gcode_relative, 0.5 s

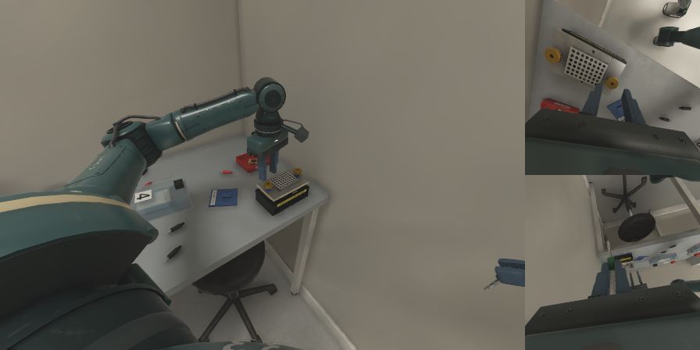R 409 -147 190, 21 67 -71, -95 32 2, 10. L 472 299 131, 1 -1 -100, -100 9 -1, 35. Base. Head 36 37. Camera 100 51 457, 65 47 -60, 58 -81 0

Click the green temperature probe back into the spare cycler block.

T1 G91 G1 X0.0 Y0.0 Z0.0 A0.0 B0.0 C0.0 S0.4
T2 G91 G1 X0.6 Y-0.1 Z-21.6
